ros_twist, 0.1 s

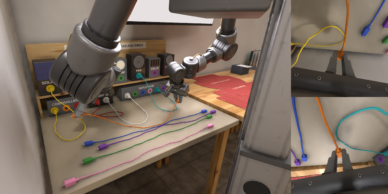R 249 -329 56, 2 -50 -87, 100 -6 6, 14. L 511 125 108, 31 46 -83, -79 61 5, 14. Base. Camera -22 549 437, 44 -81 -38, -88 -48 2

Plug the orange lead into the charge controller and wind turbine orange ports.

right_twist: {linear: {x: 0.044, y: 0.070, z: 0.021}, angular: {x: 0.07, y: -0.13, z: 0.27}}
right_gripper: {position: 0.000}
left_twist: {linear: {x: 0.001, y: -0.072, z: 0.078}, angular: {x: 0.16, y: 0.01, z: -0.24}}
left_gripper: {position: 0.000}
cmd_vel: {linear: {x: 0.000, y: 0.000}, angular: {z: 0.00}}
